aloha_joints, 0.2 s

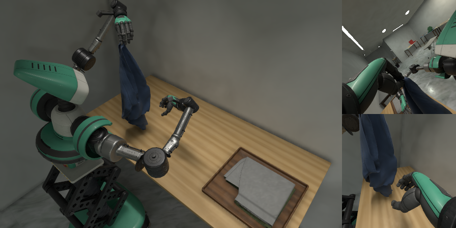R joints 102 83 -85 100 147 -73 -26, 429 -252 1077, -34 52 -78, 65 73 21, 44, tips 15 18 124, 21 76 126, 4 76 125, -12 78 122, -28 79 109. L joints 126 -6 -30 23 129 -110 -46, 400 -58 1421, -34 -47 -82, 47 67 -58, 0, tips 16 -35 123, 21 -48 125, 5 -47 126, -12 -47 122, -28 -48 109. Torso joints 226. Base. Camera -257 -960 1930, 54 51 -67, 65 -76 -5
[2.197, -0.101, -0.517, 0.409, 2.245, -1.922, -0.811, 0.00, 0.016, -0.035, 0.123, 0.021, -0.048, 0.125, 0.005, -0.047, 0.126, -0.012, -0.047, 0.122, -0.028, -0.048, 0.109, 1.788, 1.442, -1.491, 1.746, 2.566, -1.268, -0.461, 0.45, 0.015, 0.018, 0.124, 0.021, 0.076, 0.126, 0.004, 0.076, 0.125, -0.012, 0.078, 0.122, -0.028, 0.079, 0.109, 0.226, 0.000, 0.000, 0.000]

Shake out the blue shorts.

[2.198, -0.101, -0.517, 0.409, 2.246, -1.923, -0.809, 0.00, 0.020, -0.068, 0.107, 0.018, -0.028, 0.114, 0.005, -0.037, 0.120, -0.012, -0.047, 0.122, -0.027, -0.049, 0.109, 1.783, 1.389, -1.487, 1.750, 2.594, -1.263, -0.329, 0.47, 0.014, 0.017, 0.124, 0.021, 0.077, 0.126, 0.004, 0.077, 0.125, -0.012, 0.078, 0.122, -0.027, 0.079, 0.109, 0.226, 0.000, 0.000, 0.000]
